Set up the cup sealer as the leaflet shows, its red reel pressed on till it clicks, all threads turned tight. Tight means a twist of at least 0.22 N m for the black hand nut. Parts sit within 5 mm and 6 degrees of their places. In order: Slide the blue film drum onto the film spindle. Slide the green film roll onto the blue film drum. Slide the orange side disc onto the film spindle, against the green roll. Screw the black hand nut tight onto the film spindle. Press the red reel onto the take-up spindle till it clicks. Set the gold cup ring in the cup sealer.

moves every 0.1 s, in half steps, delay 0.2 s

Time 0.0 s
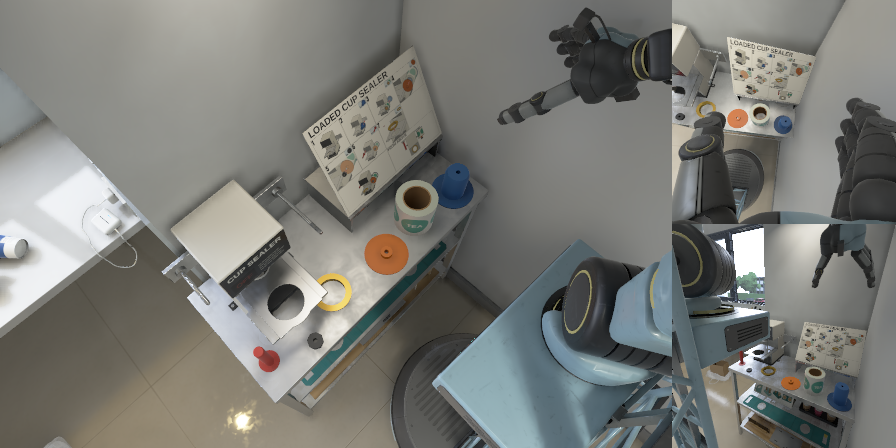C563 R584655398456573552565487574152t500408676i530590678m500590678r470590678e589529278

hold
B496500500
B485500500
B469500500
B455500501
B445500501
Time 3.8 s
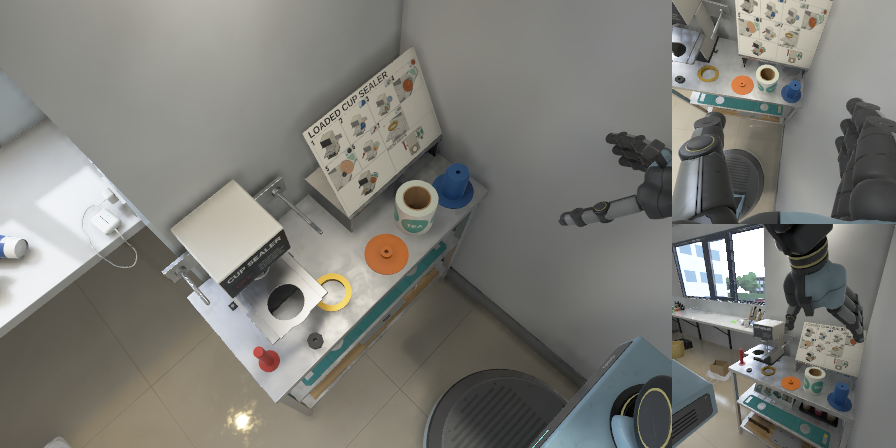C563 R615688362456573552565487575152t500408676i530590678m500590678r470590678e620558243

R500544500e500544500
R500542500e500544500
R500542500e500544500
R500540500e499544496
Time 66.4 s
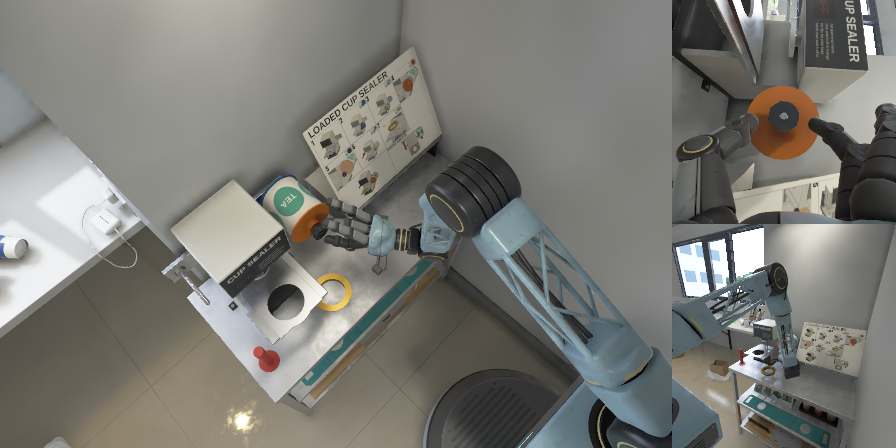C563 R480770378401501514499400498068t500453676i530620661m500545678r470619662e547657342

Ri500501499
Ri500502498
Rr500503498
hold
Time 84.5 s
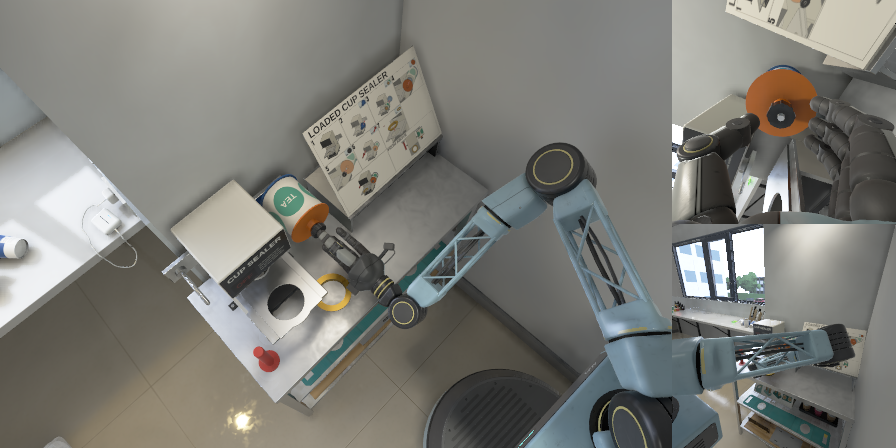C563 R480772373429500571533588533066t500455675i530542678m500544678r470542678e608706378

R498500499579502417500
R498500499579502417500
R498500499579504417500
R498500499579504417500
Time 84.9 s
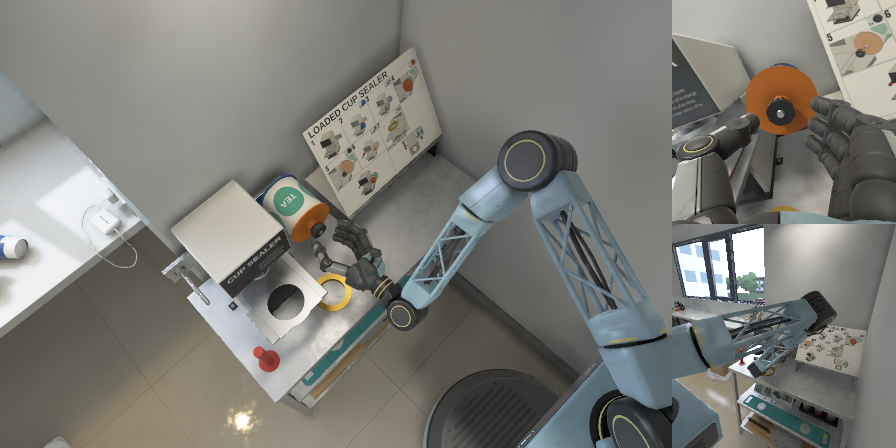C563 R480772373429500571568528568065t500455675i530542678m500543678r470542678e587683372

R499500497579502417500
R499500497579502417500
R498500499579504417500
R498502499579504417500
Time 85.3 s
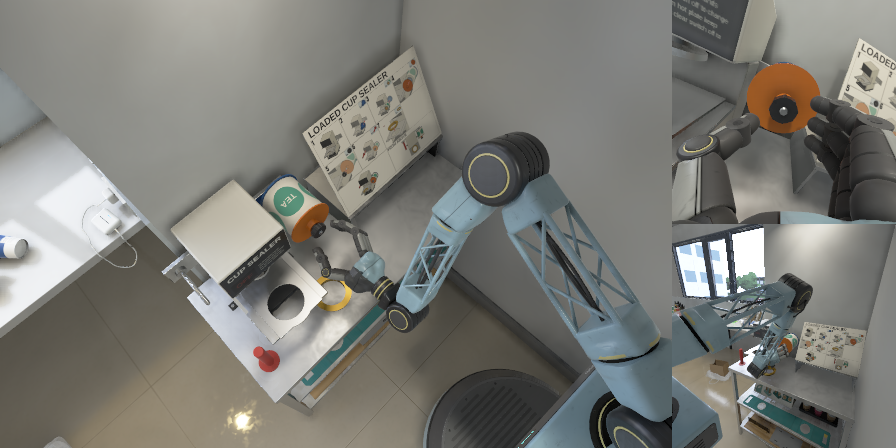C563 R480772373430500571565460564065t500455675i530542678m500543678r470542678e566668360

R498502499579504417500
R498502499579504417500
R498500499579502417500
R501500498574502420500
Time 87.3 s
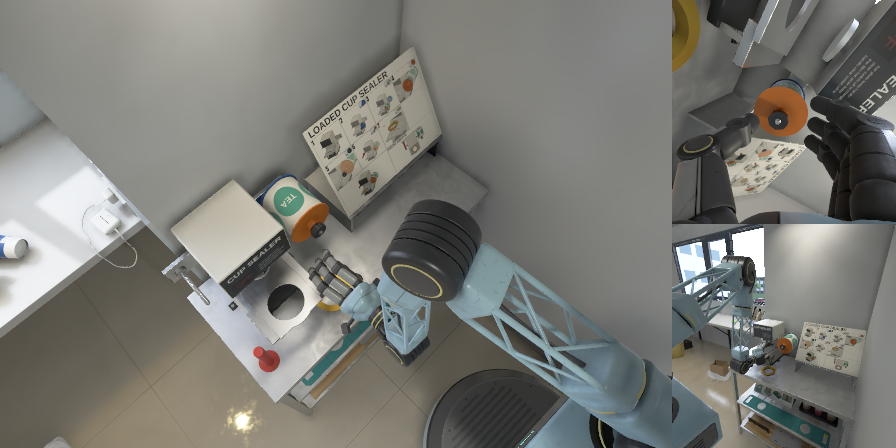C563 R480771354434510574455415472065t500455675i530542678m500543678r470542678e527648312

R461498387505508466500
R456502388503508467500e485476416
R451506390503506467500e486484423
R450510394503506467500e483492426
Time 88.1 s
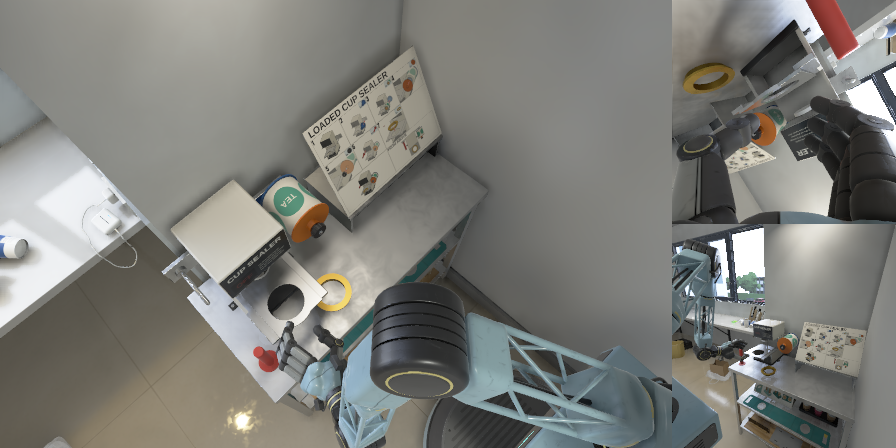C563 R462773308452533582418450472065t500455675i530542678m500543678r470542678e519638278

R429540429503508461500
R429542442503508461500
R437542461502506463500
R445538475501506466500
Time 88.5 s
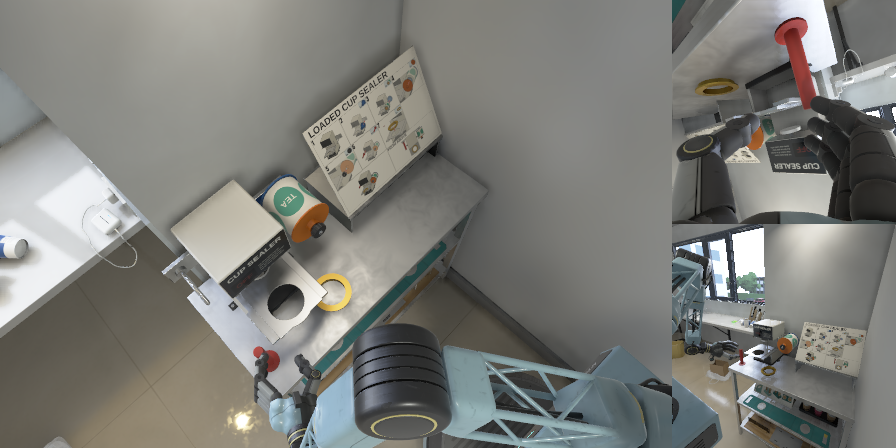C563 R449780291468542585406474477065t500455675i530542678m500543678r470542678e512646267

R458530488500504475500
R470522494500504483500
R485512499501500492500
R496504501501500496500
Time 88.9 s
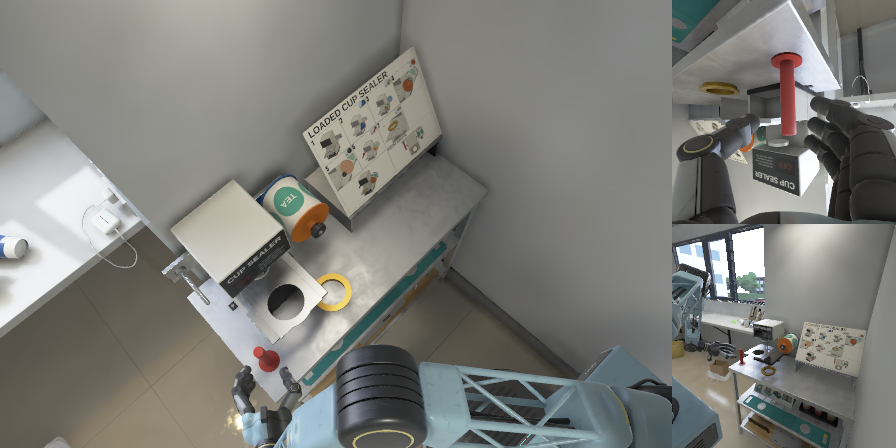C563 R439788286481546587402496481065t500455675i530542678m500543678r470542678e506658263

hold
hold
hold
R498504523t500503500i500496499m500497500r500497500
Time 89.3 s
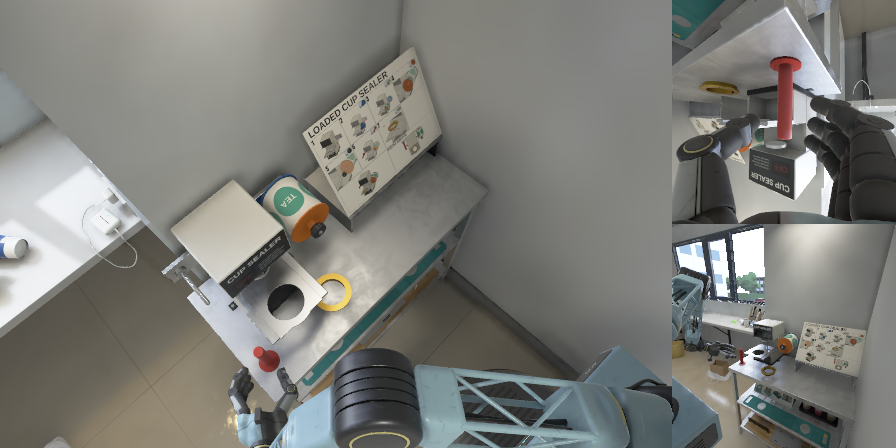C563 R437789286483546587402499482065t500455675i530542678m500543678r470542678e505662262

R494510542t500507500i500493499m500493500r500493500
R490518560t500510500i500490500m500490500r500490500
R489522557t500506500i500496500m500495500r500495500
R493520546t500504500i500496500m500495500r500495500
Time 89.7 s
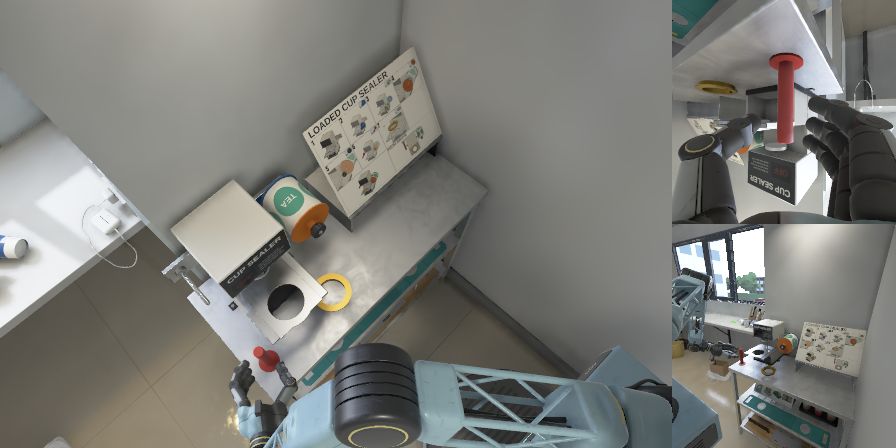C563 R437790292483546587402499482057t500458675i530538678m500539678r470538678e505662264

R494516530t500500501i500500501m500499500r500499500
R497508514t500508498i500495499m500495499r500495499
Rt500501500i500499500m500499500r500499500
Rt500502500i500499500m500499500r500499500
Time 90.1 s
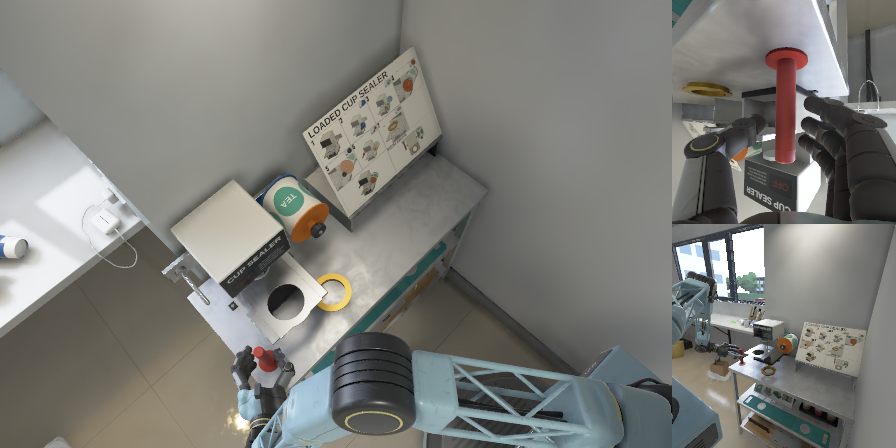C563 R435794300483546587402499482047t500463676i530534678m500534678r470533678e505665269

Rt500511498i500494499m500494499r500494499
Rt500500501i500499500m500499500r500500501
Rt500502500i500497500m500497500r500497500
R502500501500498500500t500502501i500495501m500495501r500496501
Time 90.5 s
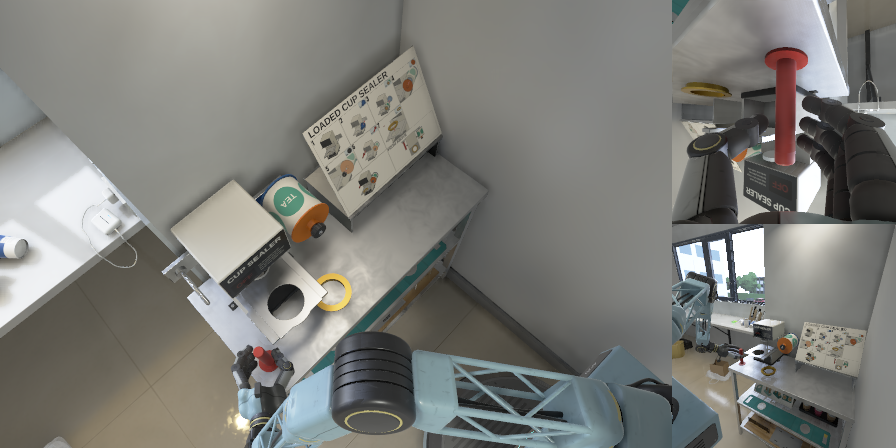C563 R435794300483546587402499482037t500469675i530530677m500530677r470529677e505666269

Rt500507501i500492501m500492501r500491500
R501500503500500500500t500510500i500489500m500489500r500489500
R499498502t500503499i500498499m500498499r500498499
Rt500514495i500492497m500492497r500493497
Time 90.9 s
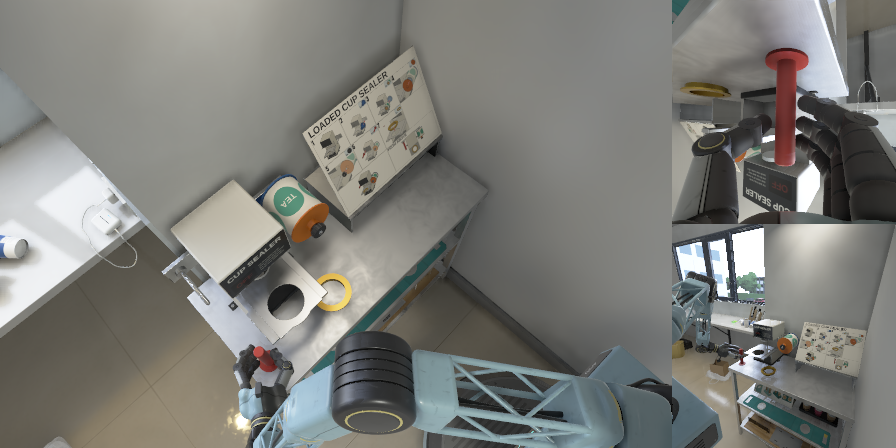C563 R435794300482546587402499481029t500473676i530524678m500525678r470524678e505665269

Rt500526488i500487495m500485494r500487495
Rt500535482i500482493m500478492r500482493
Rt500532483m500477491
Rt500529486i500483494r500487496
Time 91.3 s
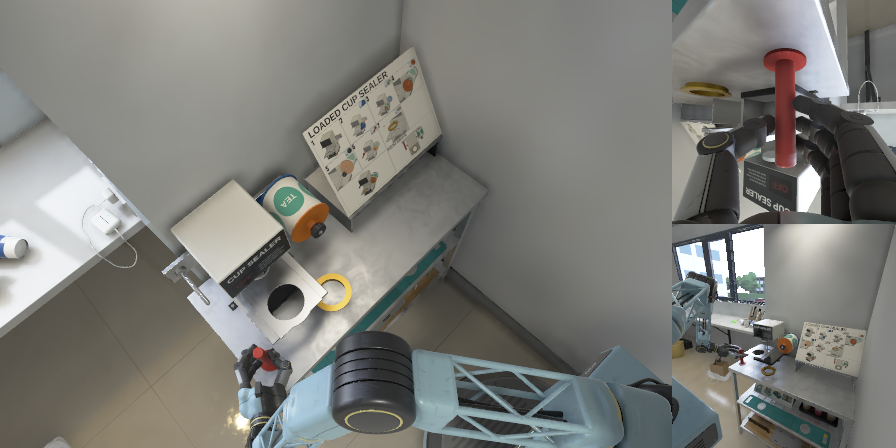C563 R435794300483546587402499481022t500478674i530519677m500523678r470518676e505665269

Rt500523490i500485495m500479493r500491497
Rt500520492i500487496m500481494r500493498
R501496498499502502500
R502490494499504504500t500522490i500486495m500480493r500492497
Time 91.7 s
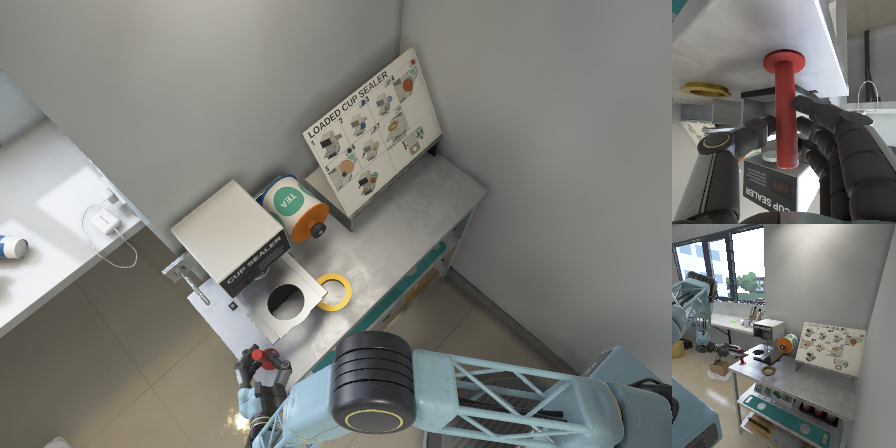C563 R435794300483546587402499481020t500480673i530519677m500524678r470515676e505665269

R501480490499506508500
R500472487499510515500t500521491i500488495m500481493r500493497
R498468489498516523500m500481494
R494466492497522527500t500524489i500485494m500479493r500492497
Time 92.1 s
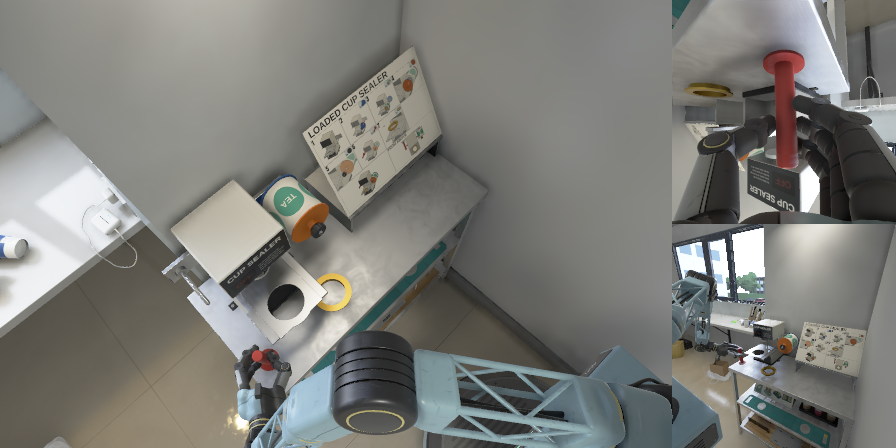C563 R435792299483546587401496484021t500479674i530518677m500523678r470515676e505664269

R493468495496524530500t500528487i500483493m500477492r500490496
R495474496497524533500t500531484i500481492m500475490r500488495
R496478501497524533500m500475491
R496480501498524531500
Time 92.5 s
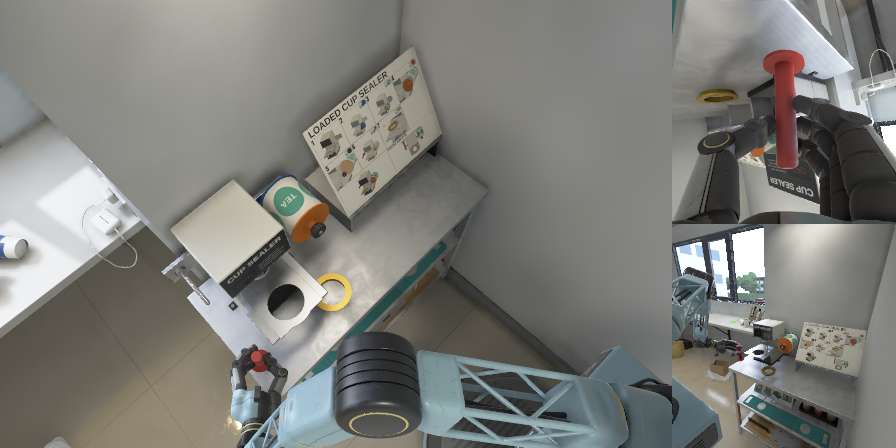C563 R434785297487546588403475499020t500480674i530518677m500523678r470515676e506661268

R492482504498524531500
R495486502497524533500
R494486504497524533500
R496486505499522534500t500530485i500480491m500474490r500489496
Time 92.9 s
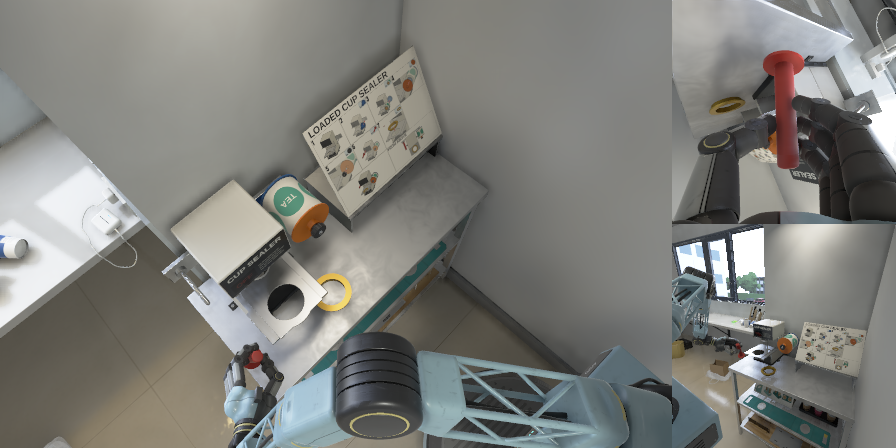C563 R433781298492545589413454515020t500480673i530518677m500523678r470514675e506661268

R495488507499522534500
R496488505497522533500t500528486i500483492m500471488r500492497
R495488507497524533500
R496488505497524533500
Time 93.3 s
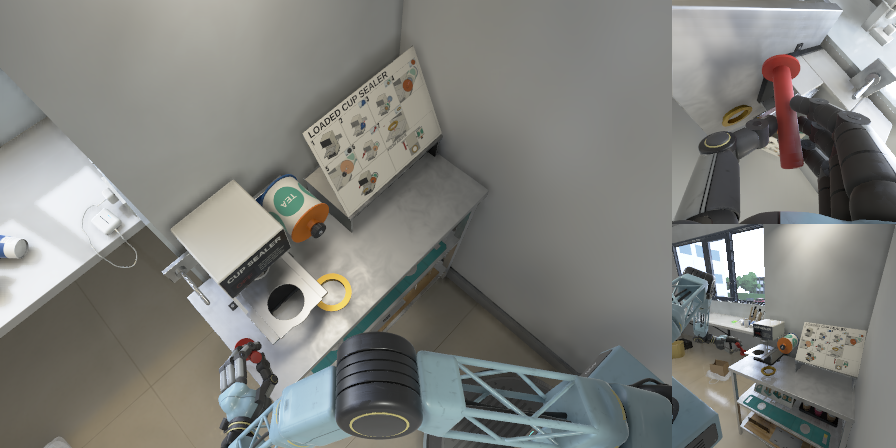C563 R432779298496545589430435529019t500482673i530516676m500525679r470511675e506661268

R496490505497524533500
R496490505497522533500
R495488507499522534500
R496488505499524534500
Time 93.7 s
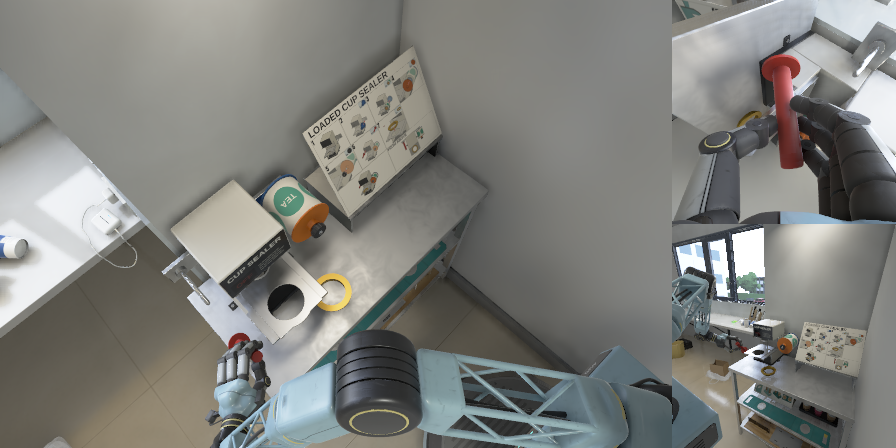C563 R431777299500546589452422541019t500482673i530516676m500525679r470511675e506661269

R494488504498524531500t500528487m500470488r500493498
R496488505498524531500
R495488507499522534500
R493488508499524534500
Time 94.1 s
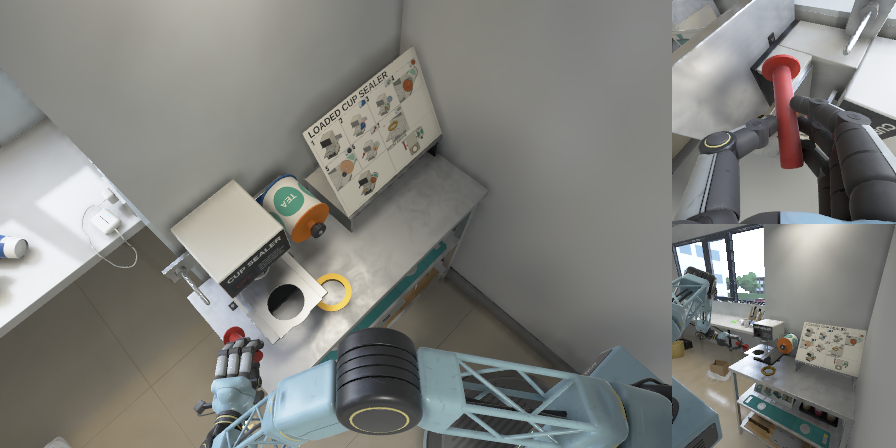C563 R430775300504548588478415547019t500482673i530516676m500524679r470511675e506661269

R490486509497524533500
R490486511498524531500
R489486513498524531500
R487486514500524532500
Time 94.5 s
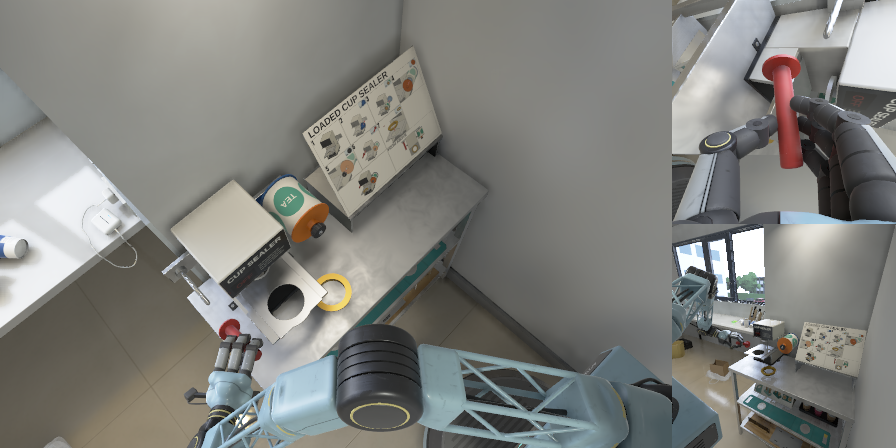C563 R428772302507550586507414550019t500482673i530516676m500524679r470511675e507661270

R483486518500522532500
R485488518498522529500
R485490518498518525500
R487492514498514518500
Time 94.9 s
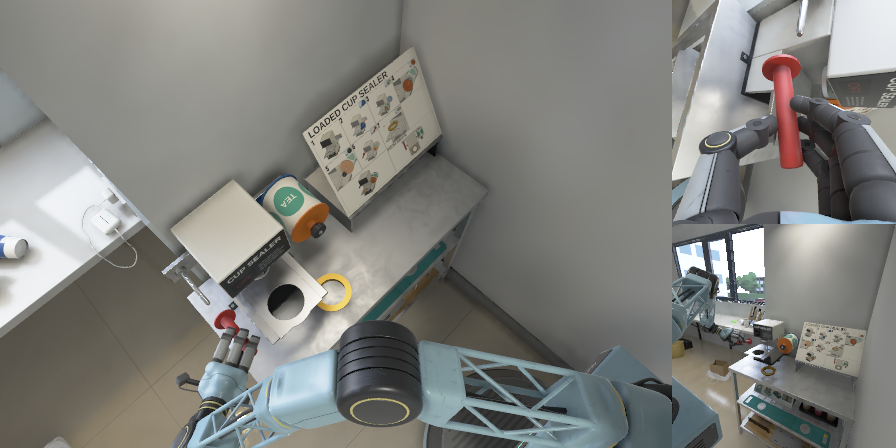C563 R426770305509552585534418547019t500482673i530516676m500524679r470511675e507661272

R492496510500508513500
R496496505500504506500t500527488i500482492m500469487r500494498
hold
R500498500
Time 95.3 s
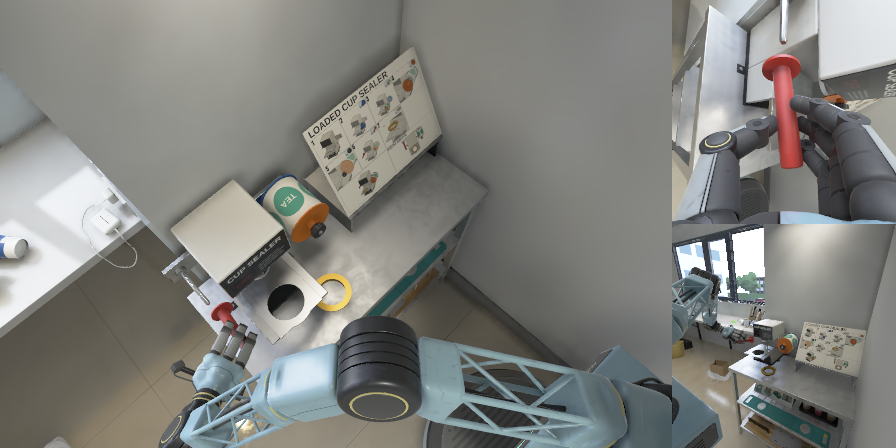C563 R423769308510555583547424544019t500482673i530516676m500524679r470511675e507661273

hold
Rt500526488i500483492m500470487r500495498
hold
R499502502503498503500t500524489m500471487r500496498
R495504502507496509500
R490506505513492513500
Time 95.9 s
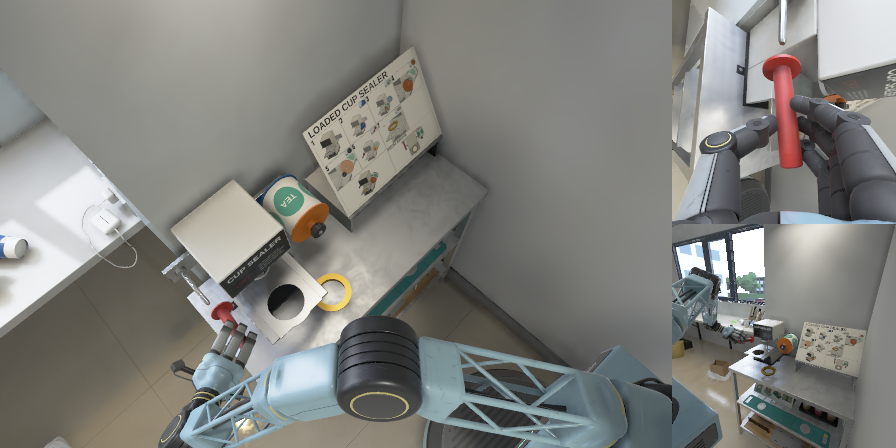C563 R423769308510555583547424544019t500482674i530516676m500524679r470511675e507661273

R485508507517488519500
R485508512519488519500
R485508512514490515500
R487504513509494510500
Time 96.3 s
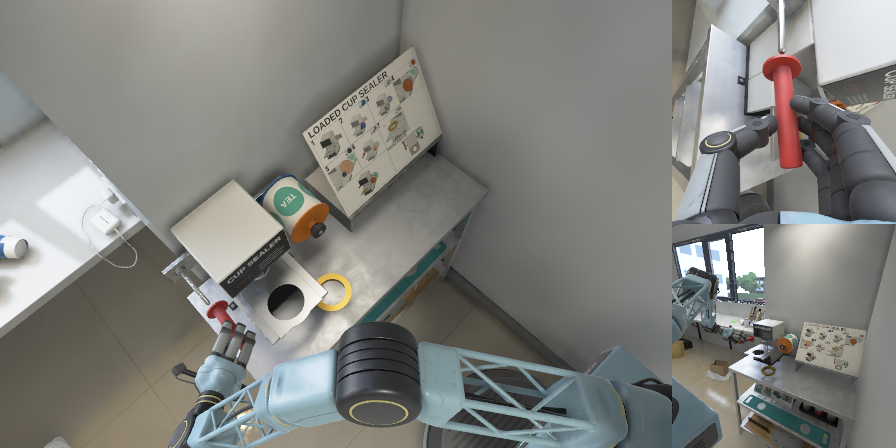C563 R421769309504550587551424541019t500481674i530516676m500524678r470511675e506661271

R489502513
R489498513t500520492i500486494m500473489r500499500
R490498511t500514495i500489495m500476490r500502501
R493498508
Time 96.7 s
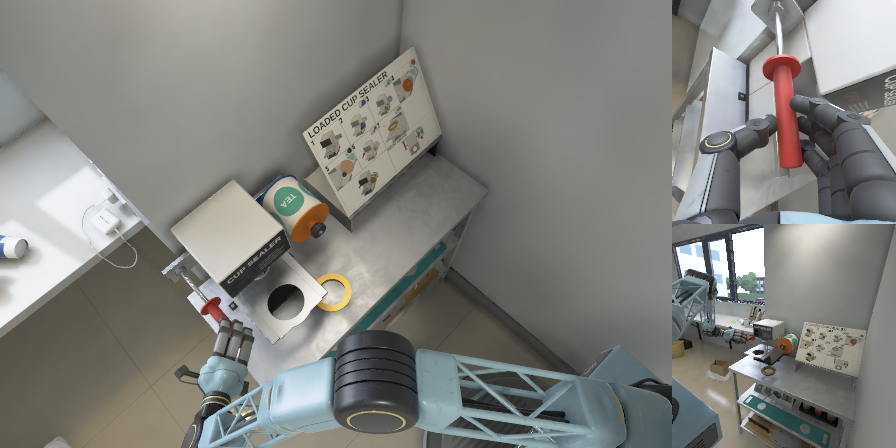C563 R418771311494542591556426538019t500481674i530516676m500524678r470511675e505663269

Rr500501500
hold
hold
R486500516
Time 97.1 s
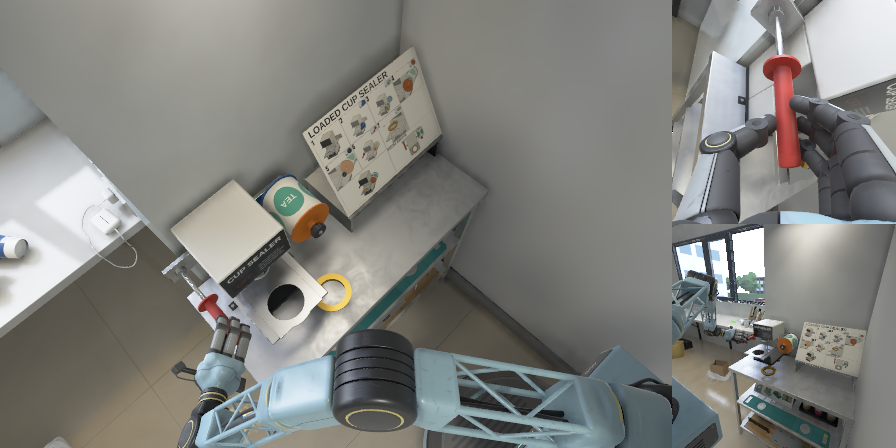C563 R416771313494542591556426538020t500480675i530515676m500524678r470513676e505664270

R469500536
R451500555i500491496m500477491r500495498
R442500563t500519492i500489495m500475490r500493497
R440500564t500523490i500487495m500474489r500492496
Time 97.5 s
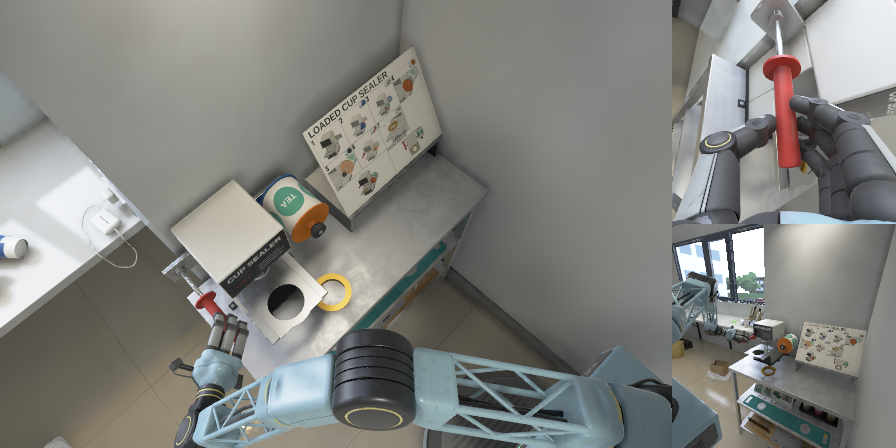C563 R413771316494542591556426538020t500480675i530515676m500524678r470513676e505666271

R443500561t500526488i500486494m500472488r500492496
R455500550r500493497
R469500536t500527488i500484493m500471487r500492497
R478500526m500470487
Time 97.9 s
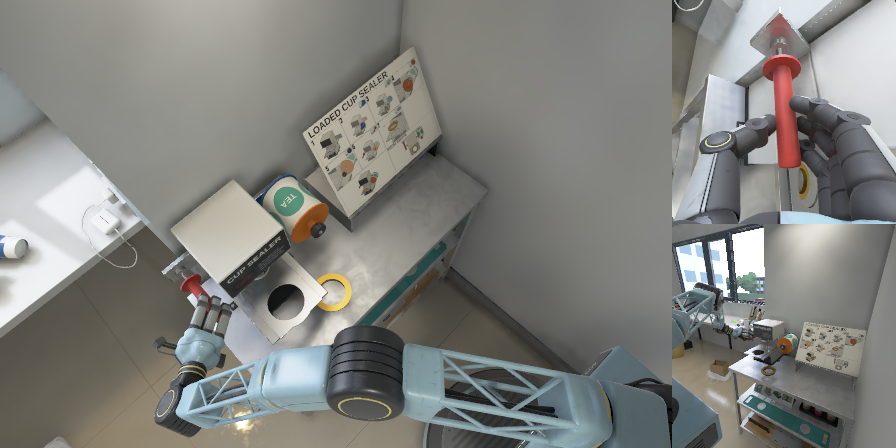C563 R402770328495542591555426538020t500480675i530515676m500524678r470510674e502678274

R485500520
R488500517
R487500519t500530484i500486495m500477492r500492497
hold
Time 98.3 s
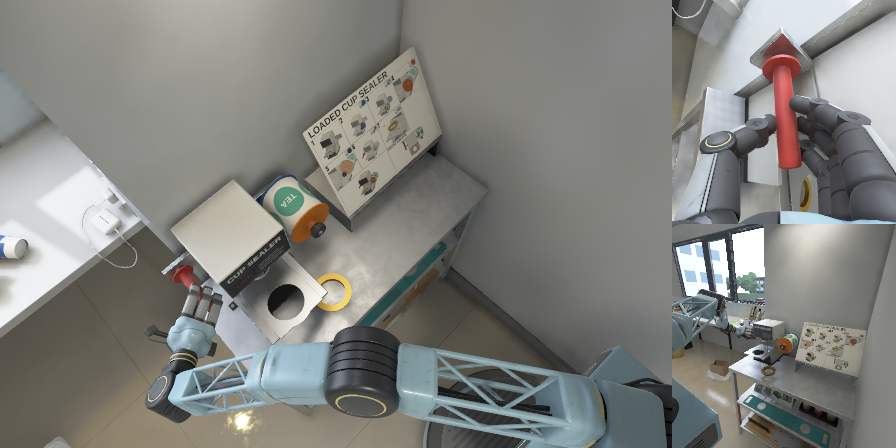C563 R397770333494542591555426538019t500481674i530515676m500523678r470509674e501684276

hold
R490500516
hold
hold
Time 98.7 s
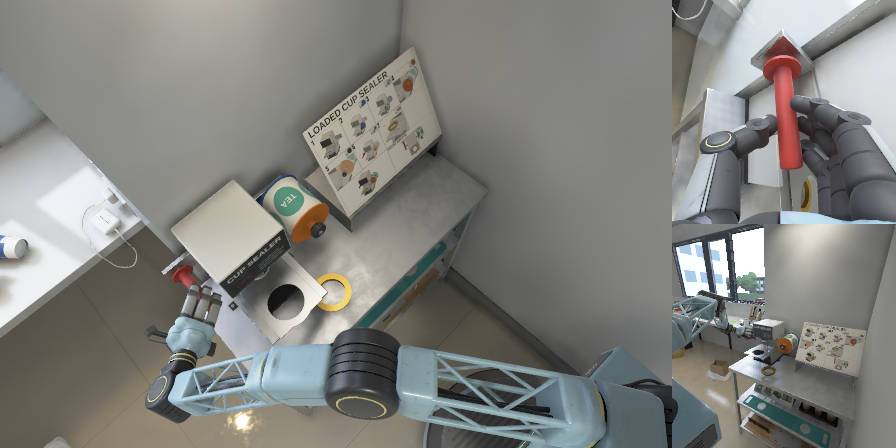C563 R396771333494542591555426538019t500482674i530516676m500525678r470509674e501685275

R496498511
R500498506t500529484i500484494m500475491r500491496
R506498502
R509498499
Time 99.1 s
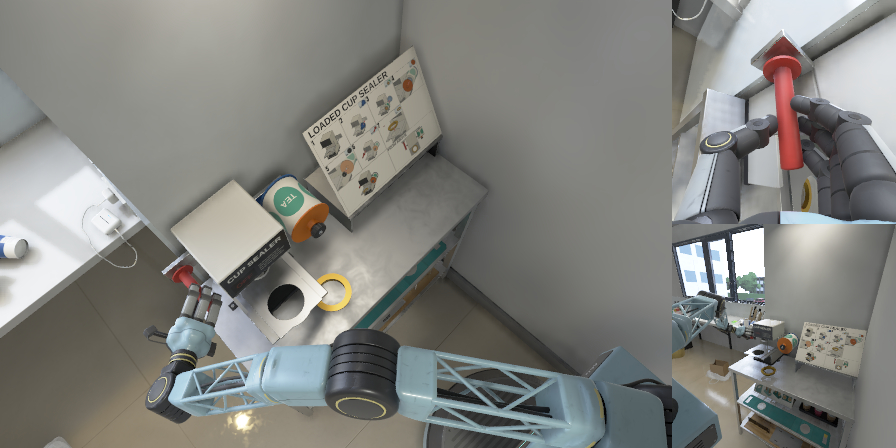C563 R396771333494541591555426537019t500482673i530516676m500525679r470509674e501685275

hold
hold
R507498498t500523489i500488496m500481494r500494498
R507498498497502501500t500508497i500496499m500493498r500498499
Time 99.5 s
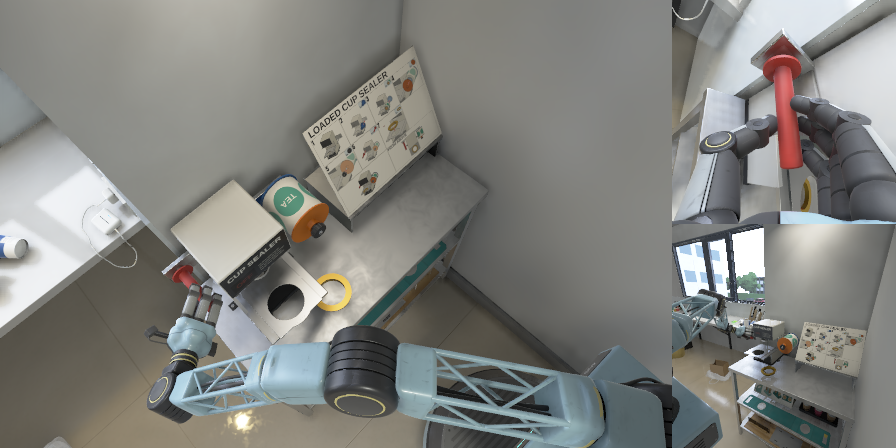C563 R396771333493541591555426538019t500482673i530516676m500524679r470509674e501683276

Rt500499500i500501500m500500501r500501500
Rm500501500
R505500498497502501500i500502500r500501500
Rt500500499i500502500m500501499
R504498499497502501500t500498500i500504501m500503500r500503500
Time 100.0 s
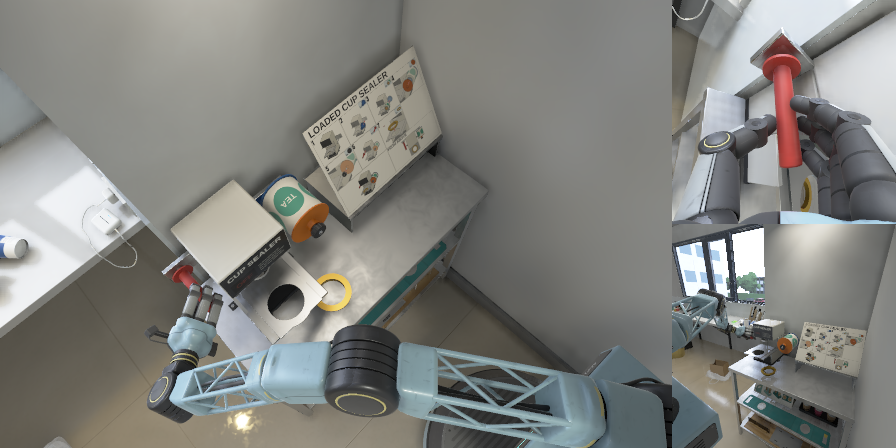C563 R397771333493542591555426538022t500480674i530516676m500525679r470510675e502683276

Rt500493500i500510501m500506499r500512501
R502498501497500501500t500486501i500516501m500508499r500519502
R500500500497500503500t500482501i500516501m500510499r500521503
Rt500484501i500514501m500511500r500518502
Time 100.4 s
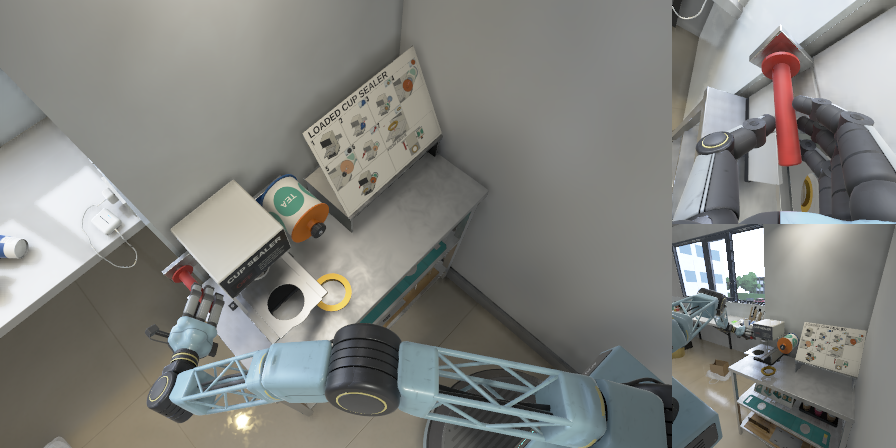C563 R397771333494543590556427538026t500478674i530519677m500527679r470512675e502682276

R501498496t500486501i500511500m500511500r500516501
R507496486t500488500i500511500m500512500r500514500
R514492471t500488500i500512500m500512500r500515500
R525486453t500488500i500512500m500512500r500520500
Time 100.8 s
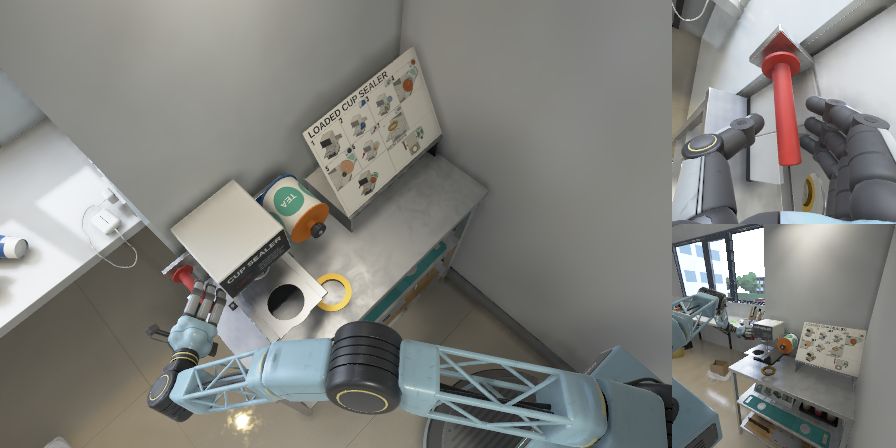C563 R397771333493544590557428539057t500459675i530538678m500540678r470535678e502681277

R534482440t500487500i500512500m500512500r500523500
R546482429497496501500t500487500i500512500m500512500r500524499e514428477
R558484429494494504500t500487500i500512500m500512500r500516499e522412480
R573488441494492506500t500487500i500512500m500512500r500516499e530404491
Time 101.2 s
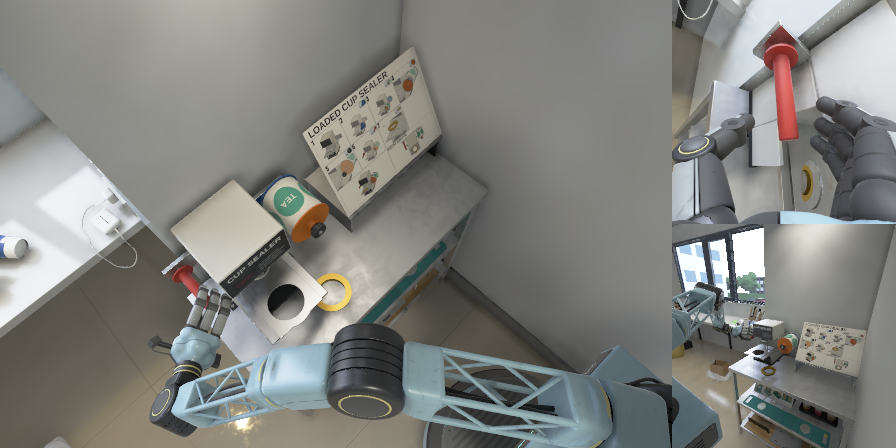C563 R401768324493544590557428540084t500446676i530552678m500554678r470554678e503674274

R583494450491490507500t500487500i500512500m500512500r500506500
R592502460489488507500t500487500i500512500m500511500r500505501
R602506468489488509500t500491500
R609512478489488509500t500495500m500503500
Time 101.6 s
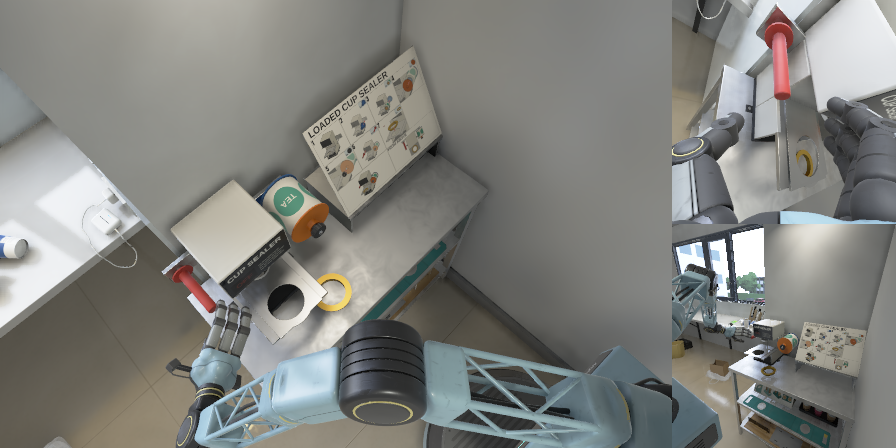C563 R415766312485546587558432546113t500432676i530566678m500569678r470573677e509655272

R613516486489490509500
R613522497489492509500
R613526505489494509500
R610532517488494511500
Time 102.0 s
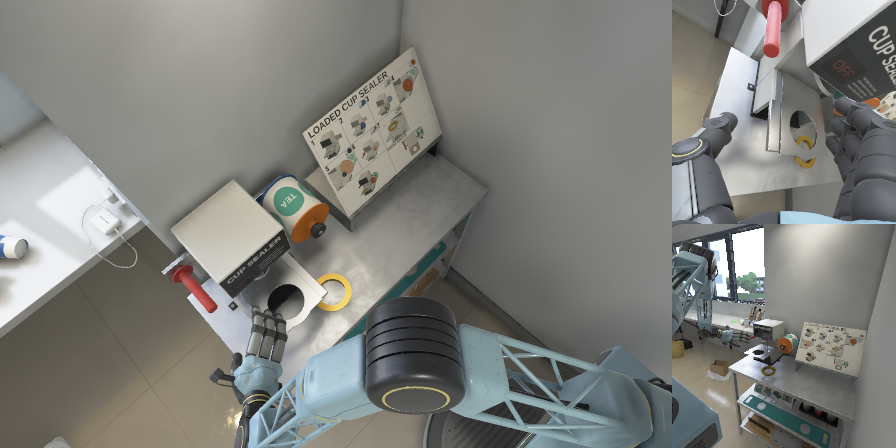C563 R433768307475551583557439555128t500424676i530574678m500575678r470575678e518639274

R605534526488494511500
R601538539488494511500
R593542549488496511500
R584546563487496513500
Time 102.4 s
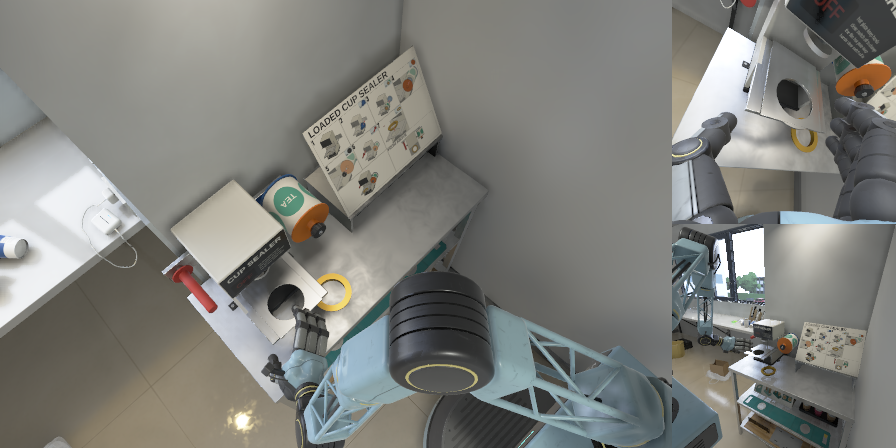C563 R458774309465555576559449563128t500423676i530574678m500575678r470575678e524630280

R573550572487498514500
R559550582486498516500
R545552590487498519500
R531550593487498519500
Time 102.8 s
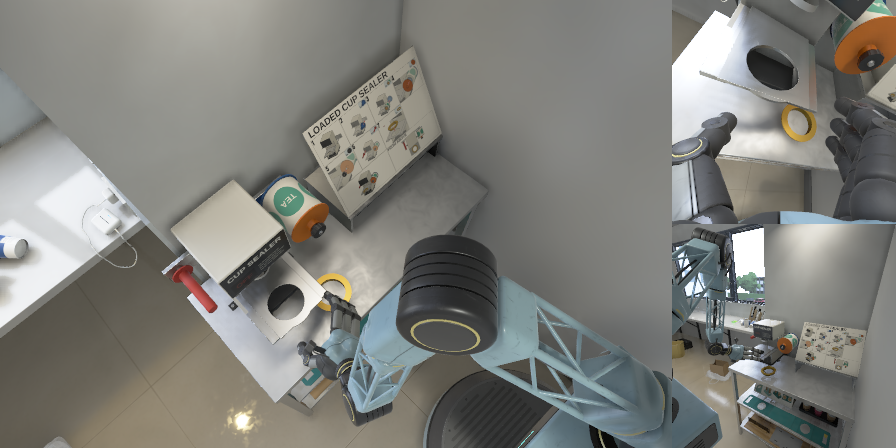C563 R475783321458558570561461569128t500423676i530574678m500575678r470575678e528631292

R520548588487500519500
R511538573488500517500
R504528556491500514500
R501516534495500509500
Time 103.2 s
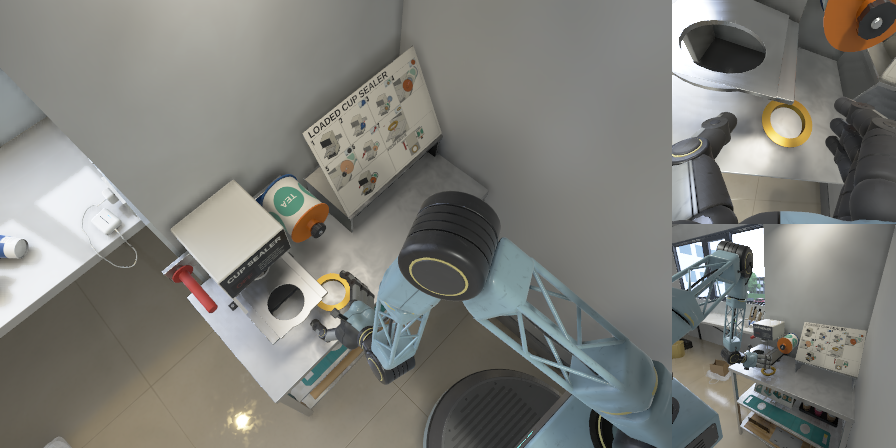C563 R482794339450558564564475572128t500423676i530574678m500575678r470575678e532639312

R499506515
hold
hold
hold
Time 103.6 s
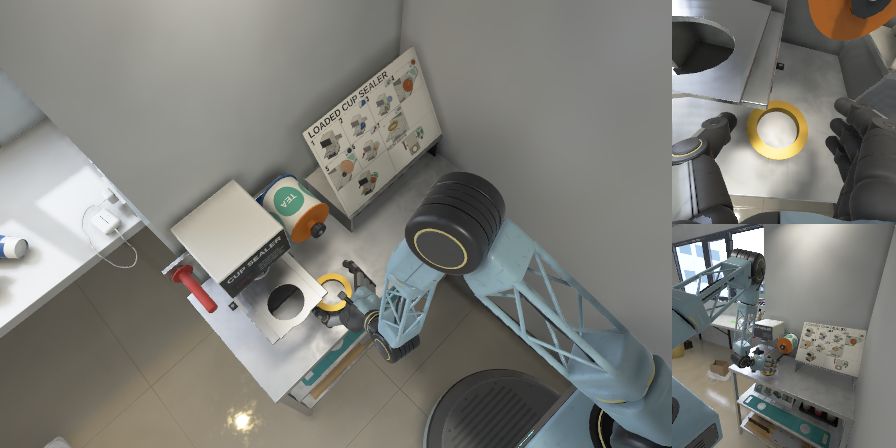C563 R482798346446558562566483573128t500423676i530574678m500575678r470575678e536644321

R494514506
R489528513
R485542518497502503500
R483544519494504504500
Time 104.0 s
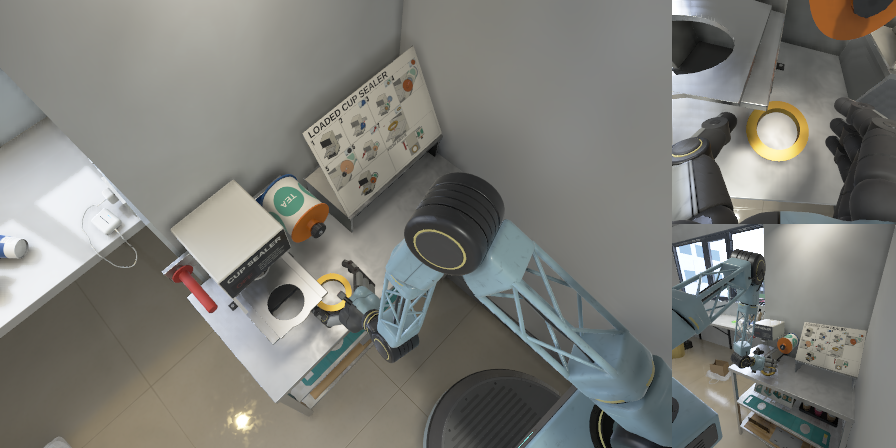C563 R481799347446558562566483573128t500423676i530574678m500575678r470575678e535645322

R486540516496504505500
R492532512
R495524507499502502500
R498518506
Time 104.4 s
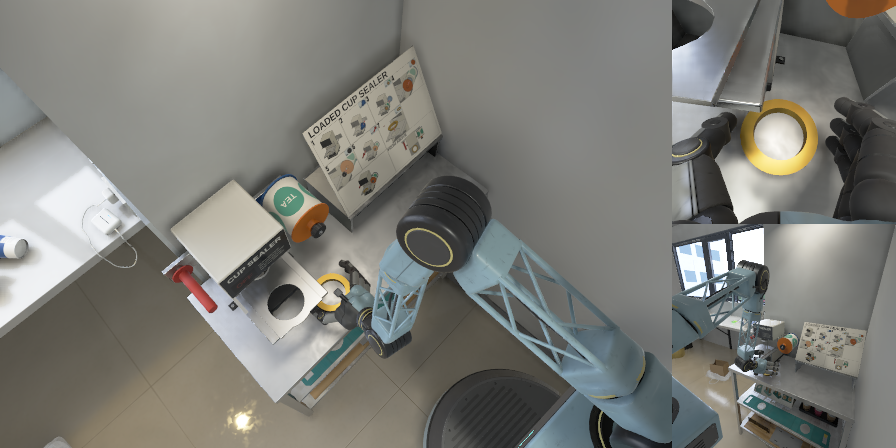C563 R478808351446558562568486572128t500423676i530574678m500575678r470575678e533653326

hold
hold
Rr500498501
hold
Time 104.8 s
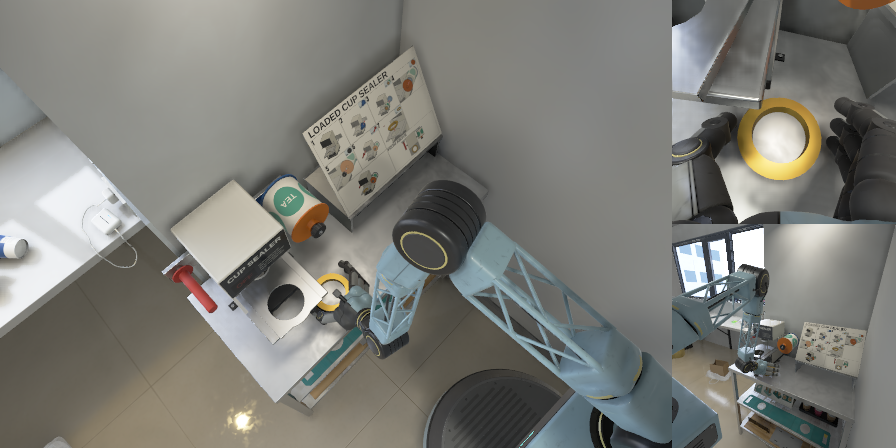C563 R478810351447557562568485571128t500423676i530574678m500575678r470576678e532657326

hold
R499500502500496500500
R499494502501492496500
R497492501
R500494500500498500500
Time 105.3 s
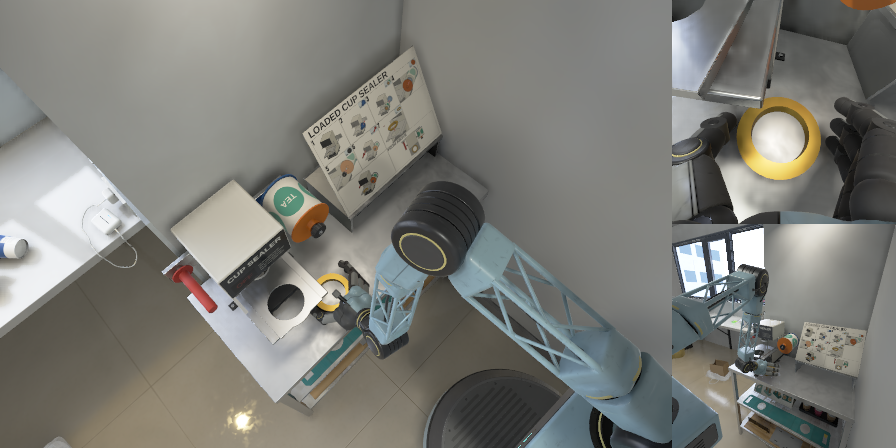C563 R478810351447558562567483572129t500423676i530574678m500575678r470574678e531656325

Rr500501500
hold
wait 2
R500500500500498500500t500502500i500498500m500499500r500499500
Rt500506500i500495500m500496500r500496500
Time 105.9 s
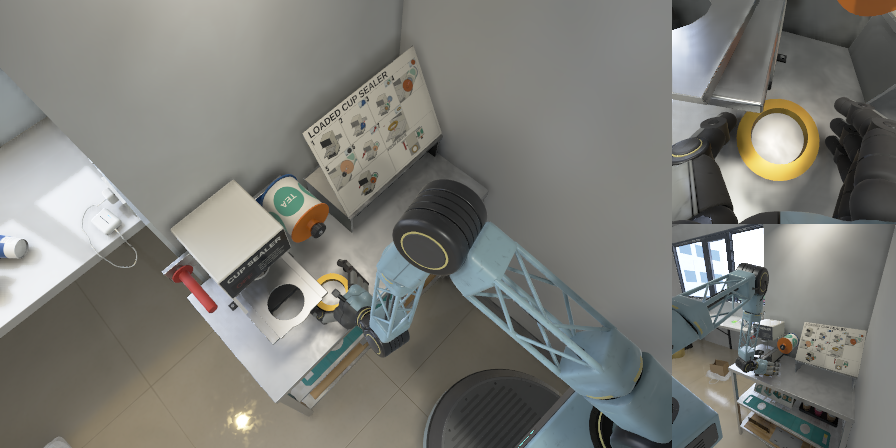C563 R478809352446558562566483573129t500423676i530574678m500575678r470575679e532655325

Rt500509500i500492500m500492500r500492500
Rt500511500i500490500m500490500r500490500
Rt500509500i500495500m500489500r500490500
Rt500495500i500495500m500496500r500496500
